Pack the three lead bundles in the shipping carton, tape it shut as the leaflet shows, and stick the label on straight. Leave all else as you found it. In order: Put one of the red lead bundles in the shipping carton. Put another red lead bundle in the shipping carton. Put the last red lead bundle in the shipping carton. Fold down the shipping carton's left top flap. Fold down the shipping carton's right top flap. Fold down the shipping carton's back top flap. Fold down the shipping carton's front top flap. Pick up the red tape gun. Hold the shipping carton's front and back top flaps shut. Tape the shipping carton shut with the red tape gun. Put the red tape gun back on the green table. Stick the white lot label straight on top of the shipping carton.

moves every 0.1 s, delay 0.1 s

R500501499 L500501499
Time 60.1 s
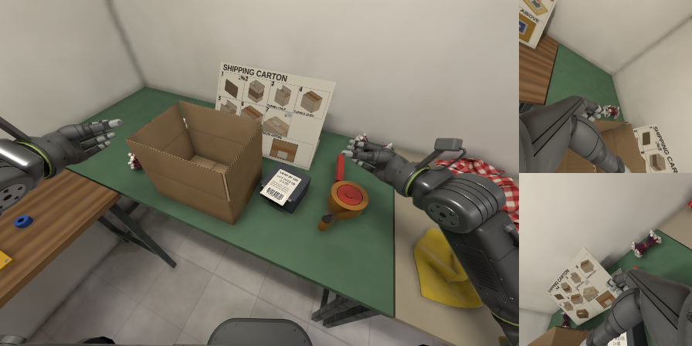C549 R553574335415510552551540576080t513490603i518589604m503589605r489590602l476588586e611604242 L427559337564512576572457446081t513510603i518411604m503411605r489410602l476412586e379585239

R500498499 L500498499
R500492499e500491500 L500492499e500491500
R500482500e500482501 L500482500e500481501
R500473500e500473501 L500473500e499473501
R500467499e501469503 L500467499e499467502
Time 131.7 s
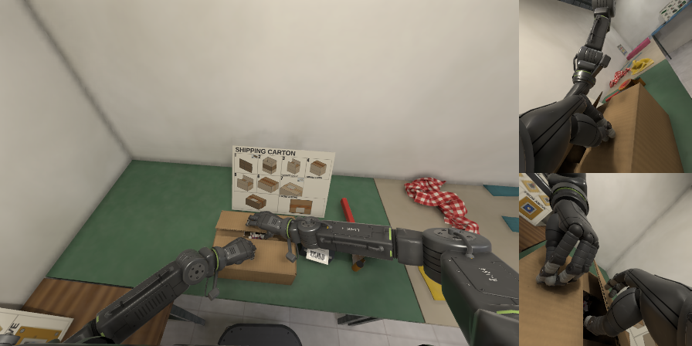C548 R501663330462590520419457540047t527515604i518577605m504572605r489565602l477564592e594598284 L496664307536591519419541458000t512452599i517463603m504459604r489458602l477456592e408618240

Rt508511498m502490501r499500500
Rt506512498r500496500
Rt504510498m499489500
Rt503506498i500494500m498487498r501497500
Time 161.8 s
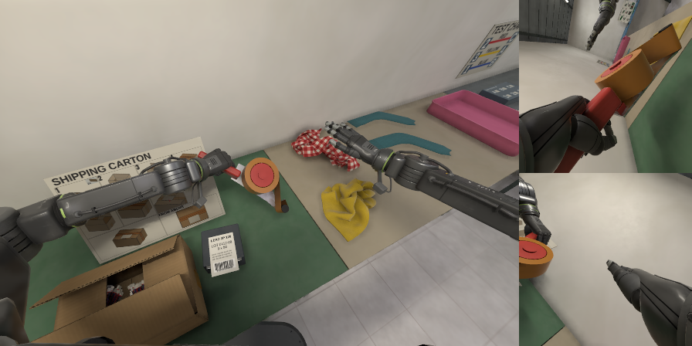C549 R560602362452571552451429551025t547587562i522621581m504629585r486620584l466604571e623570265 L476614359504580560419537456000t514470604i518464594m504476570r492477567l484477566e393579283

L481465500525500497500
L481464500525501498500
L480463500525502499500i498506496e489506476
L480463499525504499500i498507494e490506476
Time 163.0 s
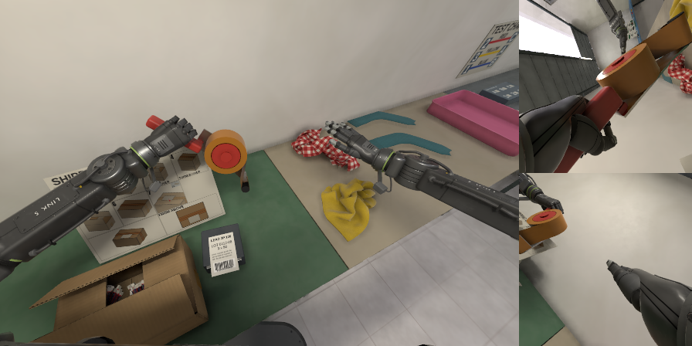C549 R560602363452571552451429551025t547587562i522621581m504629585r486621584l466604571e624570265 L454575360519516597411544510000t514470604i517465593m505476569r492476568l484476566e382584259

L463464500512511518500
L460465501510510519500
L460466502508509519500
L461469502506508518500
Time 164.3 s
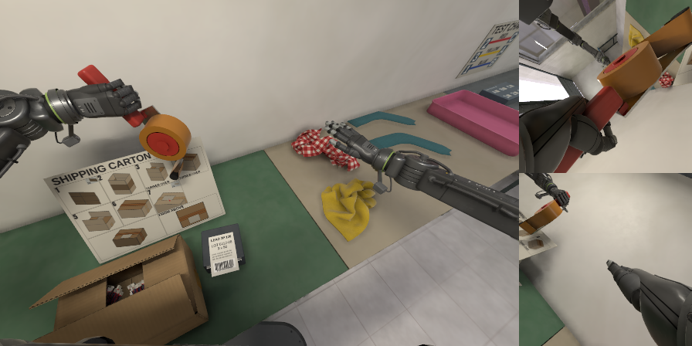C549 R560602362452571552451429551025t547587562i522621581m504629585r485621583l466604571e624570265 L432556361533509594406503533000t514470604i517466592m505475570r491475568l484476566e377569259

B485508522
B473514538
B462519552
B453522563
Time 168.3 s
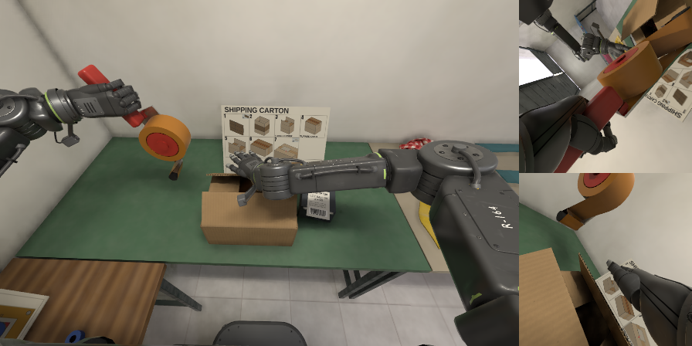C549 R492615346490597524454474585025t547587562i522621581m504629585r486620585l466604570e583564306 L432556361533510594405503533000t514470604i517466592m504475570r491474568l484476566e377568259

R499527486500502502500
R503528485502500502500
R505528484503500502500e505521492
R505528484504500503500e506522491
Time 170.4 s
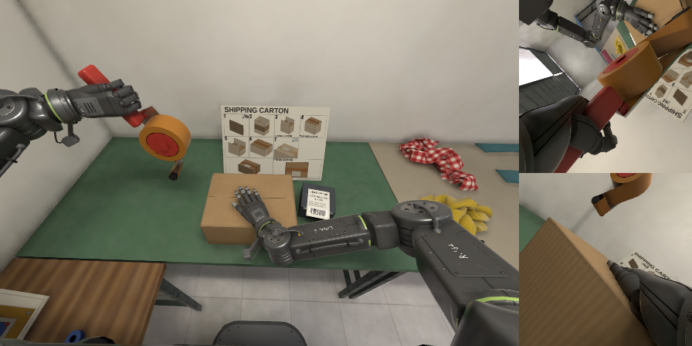C549 R493646334479588542461453579025t546588563i522621581m504629585r485622582l466604570e583592295 L432556361533510594406503533000t514470604i517466592m504475570r491474568l484476566e377569259

Rt503498501i501502495r500499498
Rt502499500i500502496m500499501r499500497 L501499498
Rt504499500i500499501r499499499l500499501
Ri499498504r499502496
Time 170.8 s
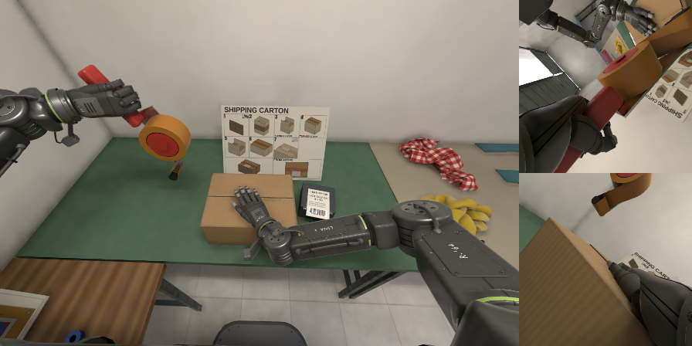C549 R493646334479588541461453579027t545587563i523623577m504630584r485622579l466605570e583592295 L432556361533510594406502533000t514470604i517466592m504475570r491474568l484476566e377568259

Rt502499501m500498503r500499500l500499501
Rt501499501m500497503r500499502 L501500499
Rt501499501i500499501m500497504r501499504l500498502
Ri500498502r501499503l501498502
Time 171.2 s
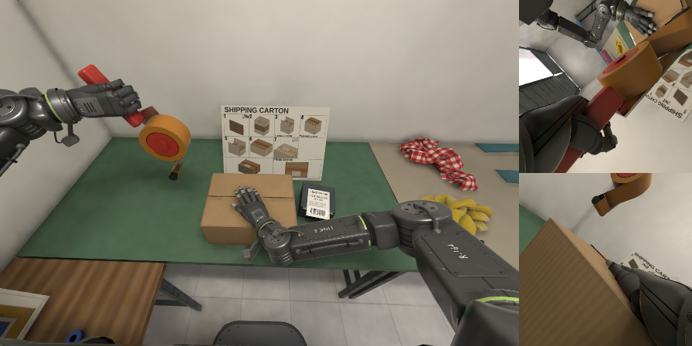C549 R493646334479588542461453579027t548587563i522622579m503630584r484622579l466605570e583592295 L432556361533510594406503533000t514470604i517466592m504475570r491474568l484476566e377569260

Ri500498502m501497504l501498502
Rm501498503l501498502
Ri500499501m501499501l500498502
Ri500500499m501498502l500499501
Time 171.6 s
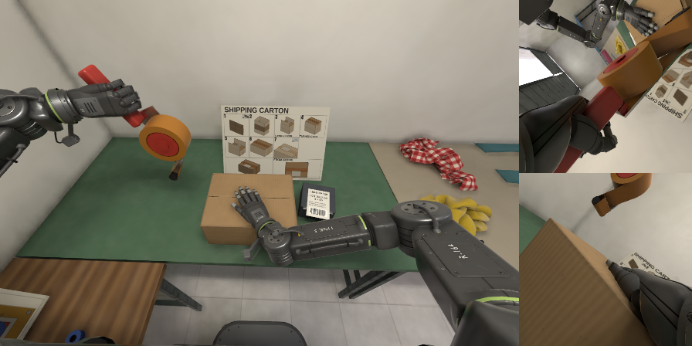C549 R493646334479588542461453579025t548587563i522620582m503629586r485622581l467603572e583592295 L432556361533510594406503533000t514470604i517466592m504475570r491474568l484476566e377569260

Rt501500500i500500499 L508495500501500497500
Rt499500500 L519487502503499492500
Rt501500500i500500498 L533478504506497487500
Rt498500500i501500498m501499500 L545472505509496483500
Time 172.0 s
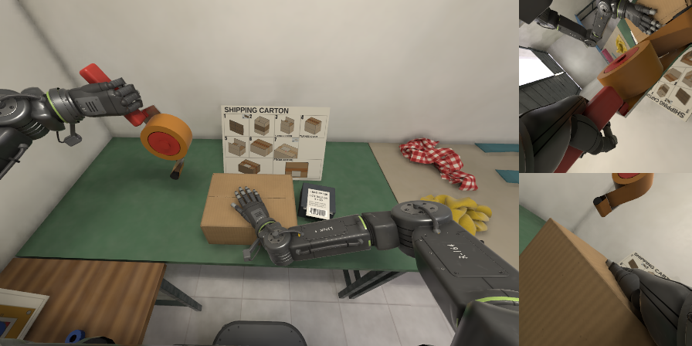C549 R493646334479588542461453579025t549586562i522620582m503628587r485621581l467602572e583592295 L435554362533507594406506532000t514470604i517467592m504475570r491474568l484476566e378570262

Rt496501501i501500497m501499500 L553469506510495480500
Rt499500500i501501497m501499500l500500501 L559469506510495478500
Rt498501501i501502496m501499499 L564472505508494478500
Rt498501501i500500499m501499499 L568476504506493479500
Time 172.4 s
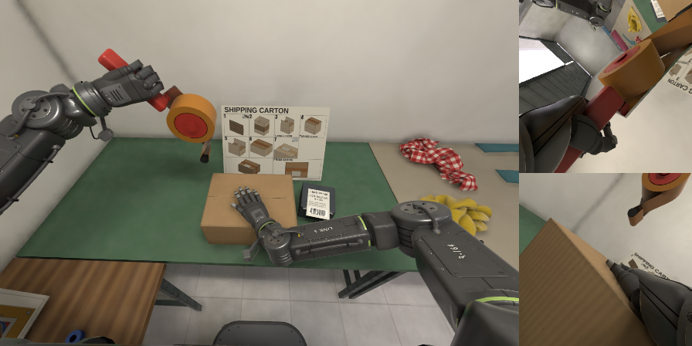C549 R493646334479588542461453579025t548587562i523620581m503628587r485621581l467603572e583592295 L448545364528493596406519529000t514470604i517467591m504475570r491474568l484476566e382575267

Ri499500501m501499499 L571483502503493481500r499500496
Rt497500500i499499502m501500498l500500499 L572491500500494485500
Rt501499500m501501497 L572500498497495489500r499500496
Rm500501496l499500500 L571507497495495494500
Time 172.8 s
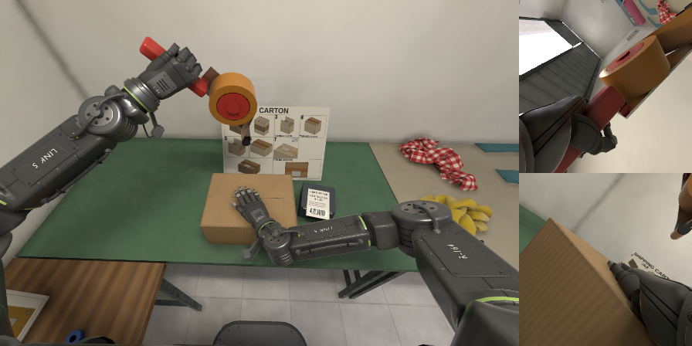C549 R493646334479588542461453579023t543588562i522621580m504629586r485621581l467603572e583592295 L472538366518483597411539523000t514470604i517467591m504475570r491474568l483476566e390571283

Rt501499500m500502495r500501500 L570513495494496498500r500499496
Rt501499500m500502494r499501500 L569517494493498502500
Rt502499501m499500499r499499502l500499500 L568520492492500506500
Rt505498501i500499502m499499503r500499501l500499501 L568521491492501509500
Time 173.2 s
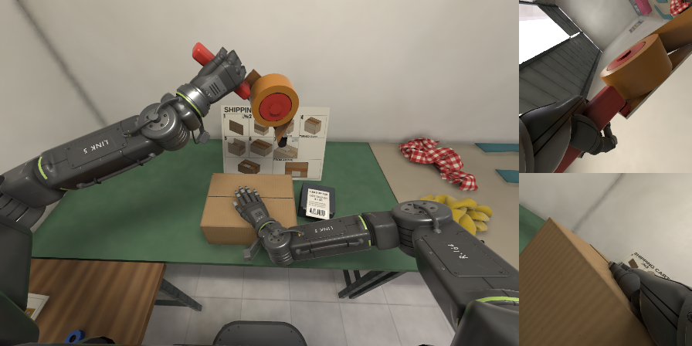C549 R493646334479588542461453579025t542588562i522621580m504630582r485623580l466604571e583592295 L492541365513487598411542517000t514470604i517467591m504475570r491473568l484476566e398567294

Rl500499500 L567522490492502512500
Rm500497505r500499501l500498502 L567523489493503514500e545476531
Rm500499502 L566524487493504517500
Rt503499500i500498502m500499501r500499501 L564525486494505519500
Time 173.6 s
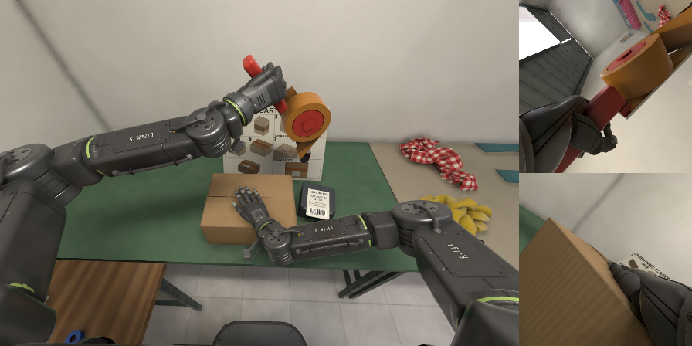C549 R493646334479588542461453579025t545587562i522621581m504629585r485622582l466603571e583592295 L515549362516498599406531516000t514470604i517467591m504475570r491473569l484476566e415560307

Rt504499500r500500499 L562525485495506521500
Ri500499501r500499500 L558524485496507523500
Rm500499501 L554523486496507523500e549457512
Rm500500501r500500499 L550522486497507524500
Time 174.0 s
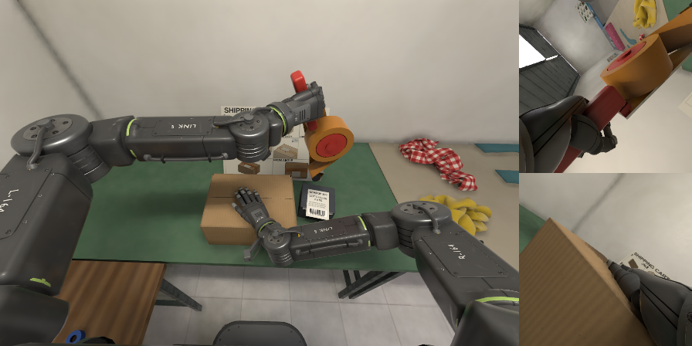C549 R493646334479588542461453579025t548587562i522620581m504629585r485622582l466603572e582593295 L535558358521506598403509521000t514470604i517467591m504475570r491473569l484476566e431550313

Rr500500498 L546523487497507523500
Rr500500498 L542527487498507523500
Rm500499500r500500498 L535532489498507521500
Rt499500501m500501499r500501497 L526536491499505517500
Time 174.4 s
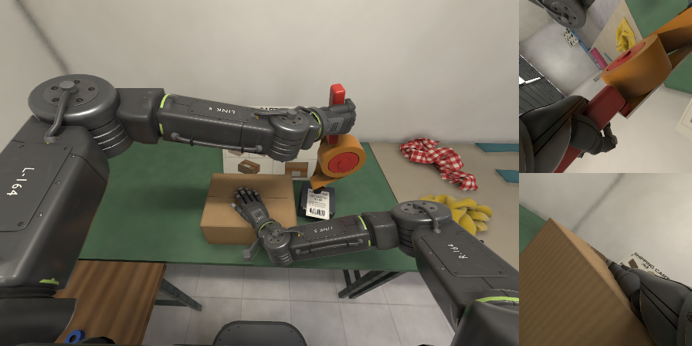C549 R493646334479588542461453579025t549587562i522621581m504629585r485622582l466603572e582592295 L548564355525513596404488526000t514470604i517467591m504475570r491473568l484476566e442540314

Ri501499501r500501496l501499501 L517537495499503512500
Rm500499501r500502495 L509535497499502508500
Rr500502495l501499502 L504532498499501505500
Rm500499501r500499501 L501527499499500504500
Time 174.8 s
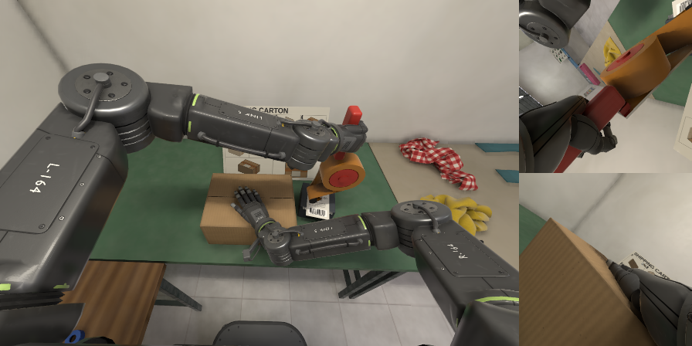C549 R493646334479588542461453579025t548587562i522621581m504630585r485623579l467603571e582592295 L556577353527517595409472531000t514470604i517467591m504475570r491473568l484476566e453540314

Rr500498504 L500521498
L500512498499500502500
Rt499500501i500498502
hold
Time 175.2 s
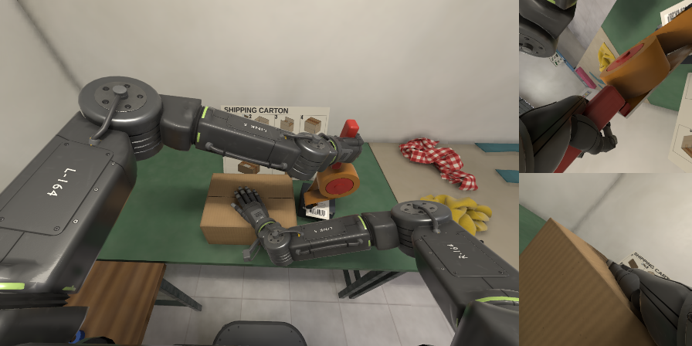C549 R493646334479588542461453579025t548587562i523621581m504630585r485622581l467603572e582592295 L556583353526518595410469531000t514470604i517467591m504475570r491473568l484476566e454543314

hold
Rt498500501
Rt499500501r501499501l500499501
Rt498500501 L499500500
Ri500498502r501499502
Rm500499501
Ri500498503m500499500
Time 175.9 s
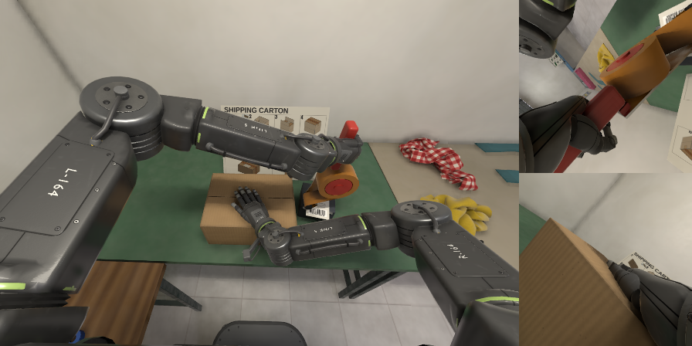C549 R493646334479588542461453579025t546587563i522620581m504629585r485622582l467603572e582592295 L556584353526519595410469531000t514470604i517467591m504475570r491473568l484476566e454542314

Rr500500501
Rm500499501l500499500 L499500499
Ri500499502m500500501
Ri500498502r500499501 L498501499
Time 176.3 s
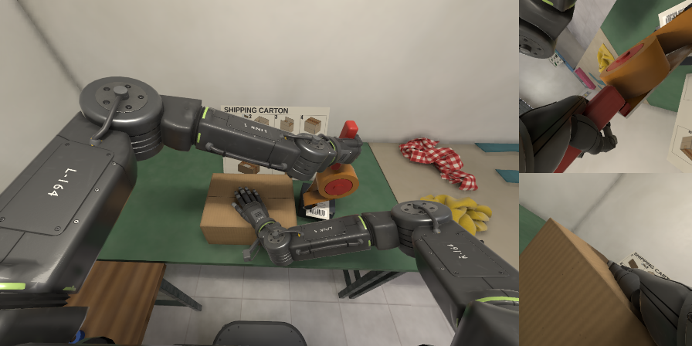C549 R493646334479588542461453579025t546587563i522620582m504629585r486622582l467602572e582592295 L556584353526519595410469531000t514470604i517467591m504475570r491473568l484476566e454543314

Ri500497503l500501500 L493504499499501499500
Ri500496505l500501499 L487508499499501497500e486511502
Rt501500501i500499500r499500499l500501500 L482511499499501496500e479517502
R500505499500500499500l500499501 L480512499500501495500e475519501
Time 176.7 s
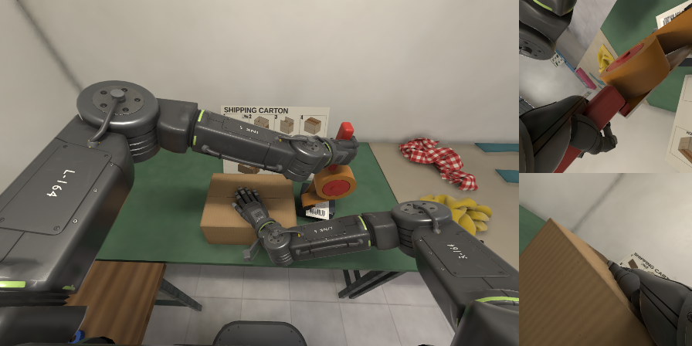C549 R493646334478588542461453579024t546587563i522620583m504629586r486621583l467603572e582592295 L553586353527519594410471532000t514470604i517467591m504475570r491473568l484476566e450546315

Ri500500499 L479513499500501495500e476521501
Rt501499500r500500498 L480514499500501495500e475521500
R501504500r500500498 L483515500e481519499
Rt501500500r500500498 L486518499e487518499
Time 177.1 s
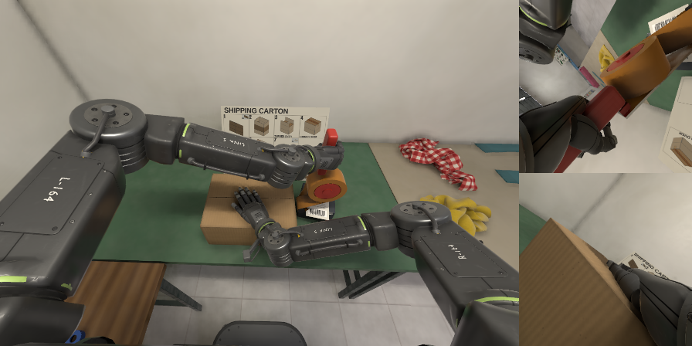C549 R493646334479588542461453579024t546587563i523620581m504629586r485621583l466603572e582593295 L547589353529517594409475533000t514470604i517467591m504475570r491473568l484476566e444551315

Rt500500501r500500498e500501500 L490516499499500502500
Rt501500500m500501499r499500497 L492513499499500505500
Ri500499501r499501496 L495508499499500507500
Rt502499500m500499500r499502496 L496505499499500508500t499483494
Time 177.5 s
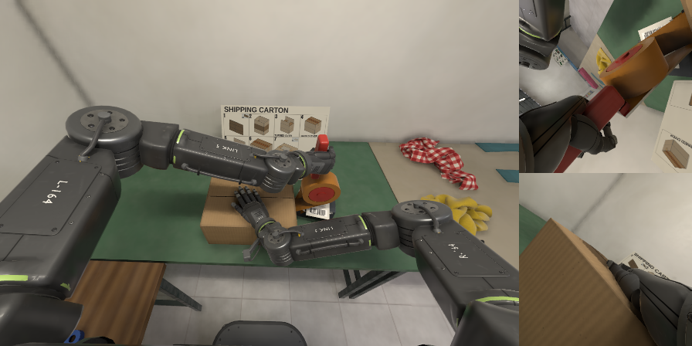C549 R493646334479588542461453579025t547587562i522621581m504630585r485622581l466603571e583592295 L544594353529518594410473533000t514470604i517467591m504475570r491473568l484477566e441553315

Ri500499502m500500499r500501498l500500499 L498502499500500507500t497485496
Rt501499501r500501501 L498501499t496487497i498507493r500499496
Ri500498503m500499501r501499502l500499500 Lt495488498i498508493
Rt500499501i500498503r501498503l500500501 L498500499499500501500i499508492
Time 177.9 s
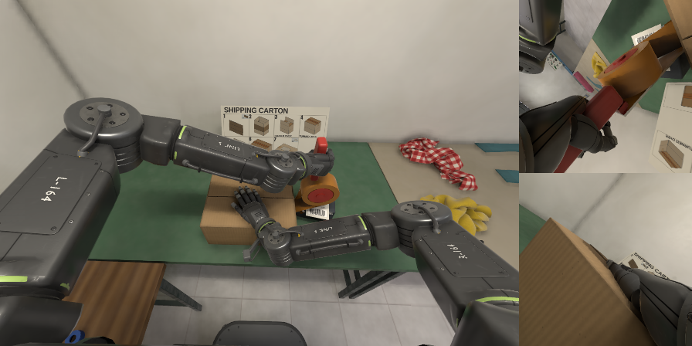C549 R493646334479588542461453579026t547587562i523622580m504630584r484624579l466604570e582592295 L543595353528519594411468532000t513471605i517467591m504475570r491472569l484477566e442550315

Ri500498502l500499502 Lt495488497i499507493
Rl500500501
Rt500500501m500499502l500499501 L499500498500500502500
Rt502499501i499498502 L499499497501499505500
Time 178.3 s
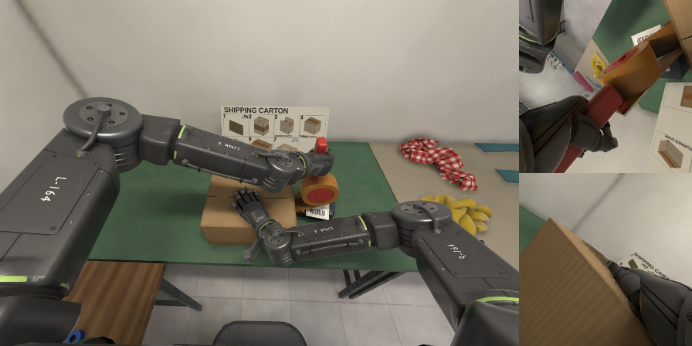C549 R493646334478588542461453579025t546587563i523620582m504629585r485622581l467604571e582592295 L543595353527519594411468532000t512473606i517468590m504474570r491472569l484477566e442550315

Rt500500501i499499501m500500501 L498499496502499508500
Rt501500500 L498499496502499509500
L498500497501499508500t494488497
Rt501499500i500499500m500501498 Lt493489498
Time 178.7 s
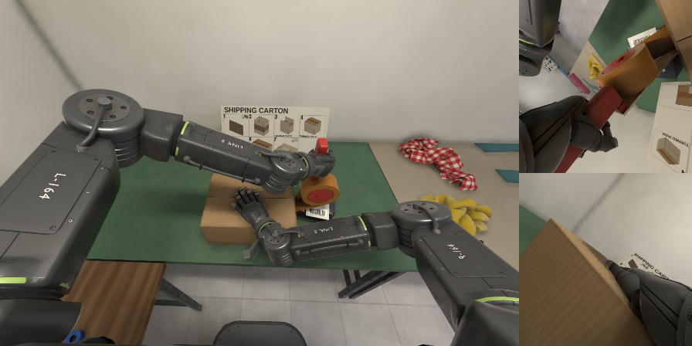C549 R493646334479588542461453579025t547587562i522620582m504629586r485622581l467603572e582592295 L543595352525518595413462530000t513473606i517468589m504474570r491472569l484477566e444546315

Ri500499500 Lt492489498
Rt500499501i500499499 Lt493487497r499499496
Rt500500501i500499499m500499500 L498500499t496483496
Ri499500498m500501499 Lt497481496i499505496
Ri499500497 L497499499
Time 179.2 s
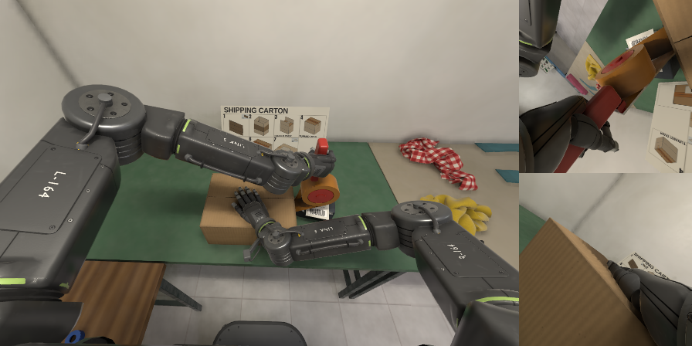C549 R493646334478588542461453579024t546587563i523620582m504629586r485622581l467603572e582592295 L543595352524519595413461529000t511476607i517469589m504474570r491471569l484477566e445545315

Rt501500500i500501497m500501498 L496496500
Ri500501496 L494493500500501501500
Rt501499500i500502496m500500499r500499501 L492489499500501500500
Rt501499500i500500501m500500499 L491487499500501499500
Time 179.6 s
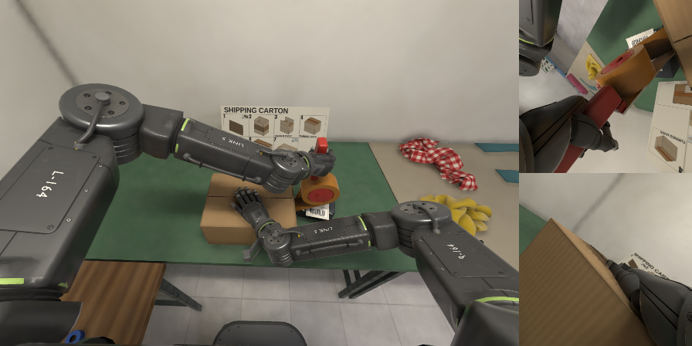C549 R493646334479588542461453579025t548587562i522621578m504629585r485622581l466604571e582592295 L542593352524518595412462529000t512475607i517468589m504474570r491471569l484477566e443545315

Rt500500501i500501500m500499500r500499502 L490485499499501498500
Rt500500501i500500501m499500498 L489484499499501498500
Ri500498503m499499499r499499502 L488484499499501498500
Rm499500498r499500500l500499501 L488485500500500497500
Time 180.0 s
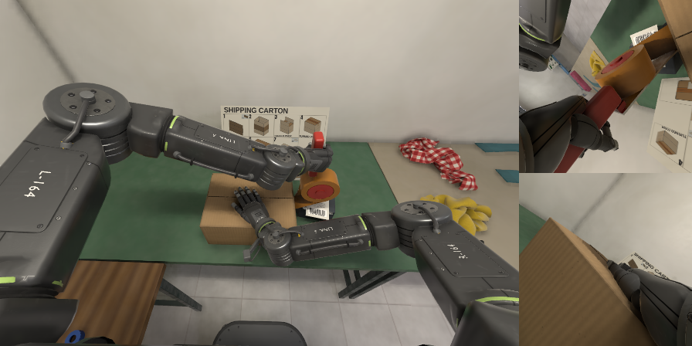C549 R493646334479588542461453579026t547587562i522622578m504629585r486622581l467604571e582592295 L540589352525518595411465529000t512475607i517468589m504474570r491471569l484477566e440544314

Rt501499500m499500498r500499501 L486486500500500496500
Ri500500501m500501496r500499501 L485487500500500495500
Rt500499500i500499501 L483488500500501494500
Rt500500501i500499501m500502495r500499501 L482488500500501494500
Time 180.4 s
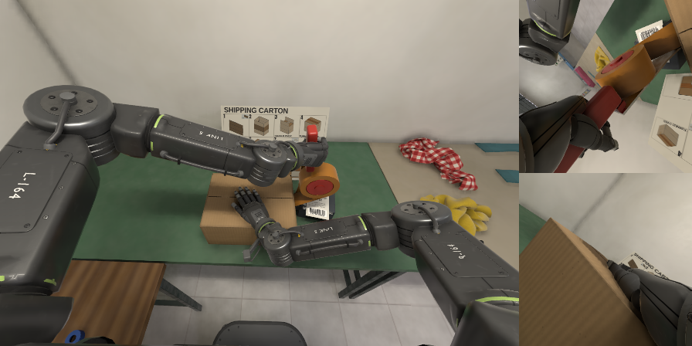C549 R493646334479588542461453579025t546587562i522621581m503630585r485622582l467603572e582592295 L536584352525516595409471529000t512475607i517468589m504474570r491471569l484477566e434545313

Rm500499501r499500500 L481489500500501493500
Rt501499501m500499503r499499501 L481491499499501491500
Rt501499500m500500502r499500499 L480492500499501490500
Rm500499502r500500499 L480494500499500489500
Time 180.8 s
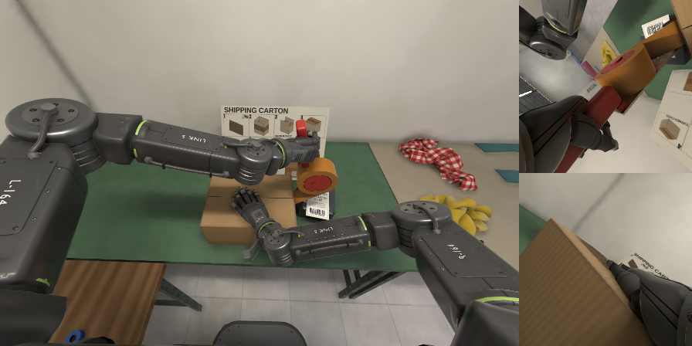C549 R493646334479588542461453579025t547587563i522621581m503630583r485622582l466603572e582592295 L531581352527513595406481529000t512475607i517468589m504474570r491471569l484477566e426549312

Rt501500500r500500499 L479495500500500488500
L479496500500500488500
Rr499500499 L478498500500500488500e475526486
Rt501499501r500500498 L478500500500500489500e477526485
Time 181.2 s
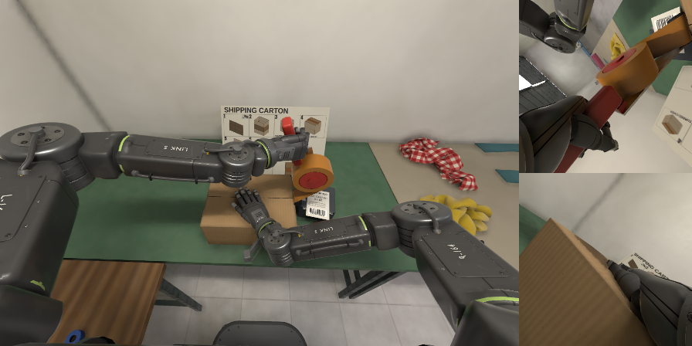C549 R493646334479588542461453579025t547587562i522621581m503629585r485622582l466603572e583592295 L524578352529510595405495529000t511475607i516469589m504474570r491471569l484476566e416560307

Rr500500497 L477503500500500489500e477527483
Ri501499501r500501496 L477504500500500490500r499499496
Rt500499501r500502495 L476504500500500490500
Rr501500500 L476504499500500492500
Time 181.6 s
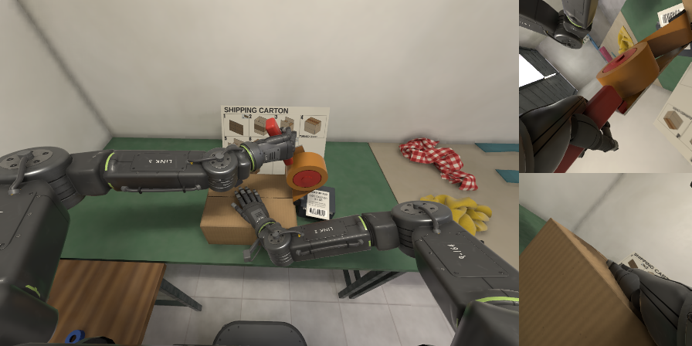C549 R493646334479588542461453579025t547587562i522621581m503629585r485622581l466603571e583592295 L518579353530507595405505530000t511475607i516469588m504474570r491471569l484476566e410566303

Ri500499502r501498503 L475504499500500494500
Rt500500501i500499502m500499501r500497505 L474504500500500496500
L472505500500500497500
Ri500498502m500500501 L472505500
